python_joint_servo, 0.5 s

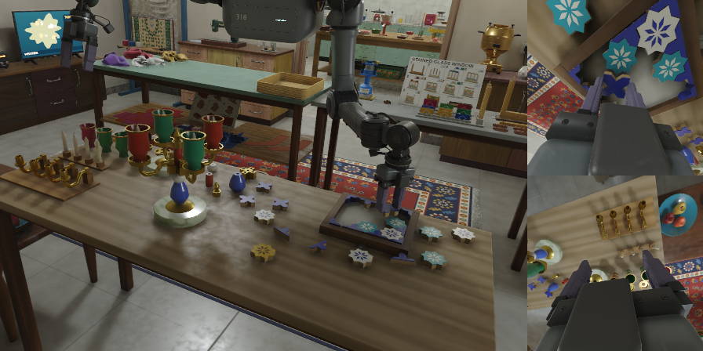R joints 109 92 -102 121 -82 -7 130, 404 -473 357, 31 -3 -95, -19 -98 -3, 94. L joints -5 4 28 99 41 -98 -30, 321 486 60, 0 0 -100, 62 -78 0, 43. Torso joints 515. Base. Camera 1406 461 605, -86 -28 -42, -33 94 6
right.servo_j([1.899, 1.599, -1.774, 2.118, -1.426, -0.127, 2.275])
right.gripper.move(0.094)
left.servo_j([-0.081, 0.061, 0.487, 1.720, 0.723, -1.708, -0.530])
left.gripper.move(0.043)
torso.move(0.515)
base.move(0.000, 0.000, 0.000)

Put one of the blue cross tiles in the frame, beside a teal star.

left.servo_j([-0.056, 0.026, 0.522, 1.667, 0.709, -1.647, -0.558])
left.gripper.move(0.039)
base.move(0.000, 0.000, -0.001)
